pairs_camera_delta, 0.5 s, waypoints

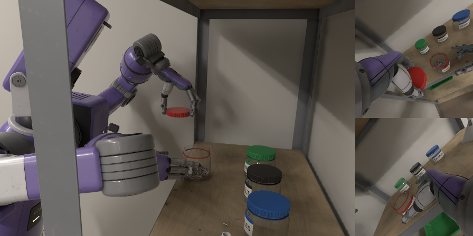R 8 114 813, 68 3 73, 71 19 -67, 82, tips 15 -13 123, 17 106 124, 4 62 110, -12 64 115. L 3 -22 943, -2 97 26, -98 -6 17, 72, tips 16 -4 125, 21 -89 125, 4 -91 125, -12 -86 121. Camera 386, 2 -97 -26

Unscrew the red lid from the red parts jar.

R: position x=+0 y=+0 z=+0 grip=-12 thumb thumb_x=+0 thumb_y=+1 thumb_z=+0 index index_x=-2 index_y=-3 index_z=+0 middle middle_x=+2 middle_y=-18 middle_z=-36 ring ring_x=+2 ring_y=-24 ring_z=-49 | L: position x=+0 y=+0 z=+0 grip=-15 thumb thumb_x=+0 thumb_y=-26 thumb_z=-2 index index_x=-1 index_y=+15 index_z=+0 middle middle_x=+1 middle_y=+10 middle_z=-1 ring ring_x=+0 ring_y=+3 ring_z=+0
